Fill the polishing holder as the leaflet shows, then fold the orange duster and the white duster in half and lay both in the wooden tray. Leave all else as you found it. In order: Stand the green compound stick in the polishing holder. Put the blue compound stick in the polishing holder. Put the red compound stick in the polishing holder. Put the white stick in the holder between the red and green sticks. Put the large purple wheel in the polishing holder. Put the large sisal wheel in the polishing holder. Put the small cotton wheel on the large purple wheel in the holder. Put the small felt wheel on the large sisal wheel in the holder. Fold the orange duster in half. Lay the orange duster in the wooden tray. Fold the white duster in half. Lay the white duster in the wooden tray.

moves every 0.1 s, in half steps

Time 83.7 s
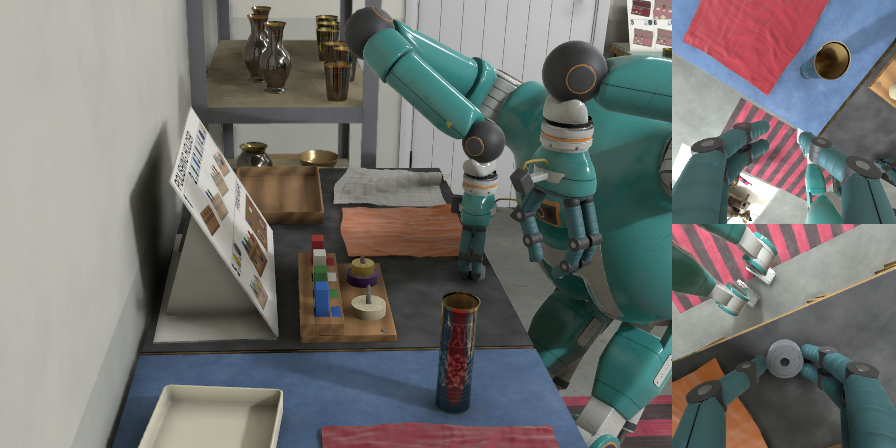C522 R563660590500600500471500404031t500475646i512525647m488523647e516564633 L567608488499600500446500584031t500525645i512476647m488476647e641564491

Rt500513495i500488496m500491497
Rt500525489i500479492m500482493
Rt500531485i500474490m500477491
Rt500528487i500475491m500481493
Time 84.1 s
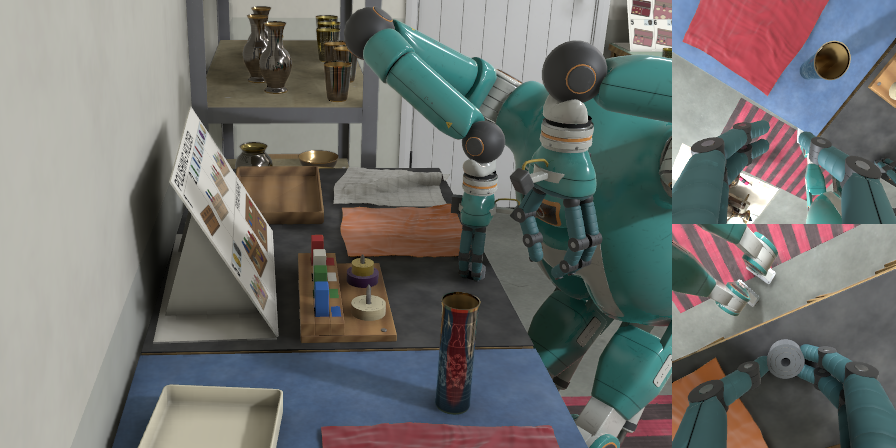C522 R563660590500600500471500404027t500478644i512525646m488520645e516564633 L567608488499600500446500584031t500525645i512476647m488476647e641564491

Rt500523491i500478493m500485495
Rt500521491i500479493m500486495
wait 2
R495490497
R487478490
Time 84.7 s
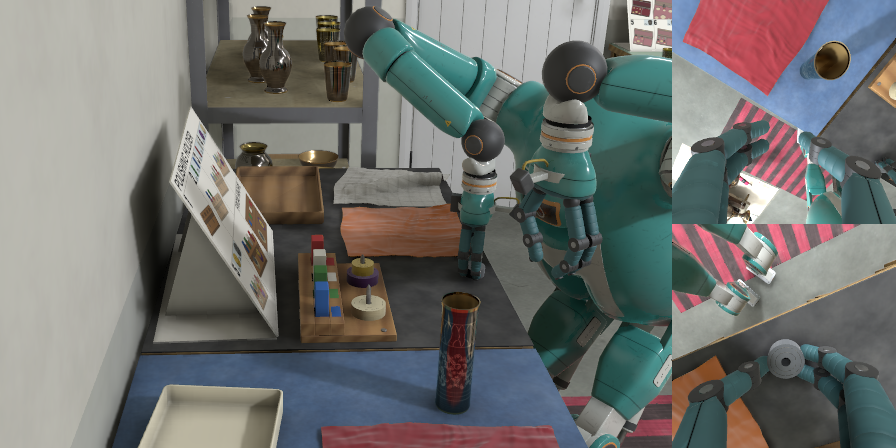C522 R563658590500600500471500404027t500478644i512525646m488520645e516564634 L567608488499600500446500584031t500525645i512476647m488476647e641564491

R470466473500504500500
R453458458500506500500e499488518
R436458446500506500500e498494514
R427464438498506501500e498502504
